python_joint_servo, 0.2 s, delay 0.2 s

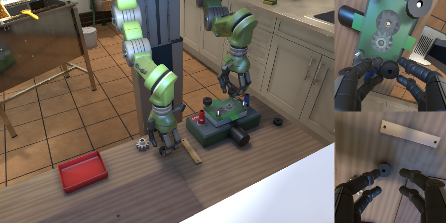R joints 9 -5 52 58 130 134 109, 515 -265 918, 0 -1 -100, 97 23 0, 33, tips 18 -25 147, 18 25 147, -18 25 147, -18 -25 147. L joints -20 -23 82 53 59 -146 100, 452 59 999, 0 0 -100, -94 -35 0, 26, tips 19 21 147, 18 -21 147, -18 -20 146, -18 20 146. Torso joints 792. Base. Camera 1087 -517 1548, -71 34 -61, 45 89 -3
right.servo_j([0.150, -0.080, 0.906, 1.018, 2.273, 2.331, 1.898])
right.gripper.move(0.033)
right.move_thumb(0.018, -0.025, 0.147)
right.move_index(0.018, 0.025, 0.147)
right.move_middle(-0.018, 0.025, 0.147)
right.move_ring(-0.018, -0.025, 0.147)
left.servo_j([-0.356, -0.398, 1.436, 0.919, 1.028, -2.555, 1.739])
left.gripper.move(0.026)
left.move_thumb(0.019, 0.021, 0.147)
left.move_index(0.018, -0.021, 0.147)
left.move_middle(-0.018, -0.020, 0.146)
left.move_ring(-0.018, 0.020, 0.146)
torso.move(0.792)
base.move(0.000, 0.000, 0.000)

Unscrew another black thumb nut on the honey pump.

right.servo_j([0.150, -0.078, 0.895, 1.019, 2.281, 2.318, 1.906])
right.gripper.move(0.034)
right.move_thumb(0.019, -0.025, 0.146)
right.move_ring(-0.018, -0.026, 0.146)
left.servo_j([-0.356, -0.366, 1.352, 0.994, 1.071, -2.607, 0.911])
torso.move(0.796)
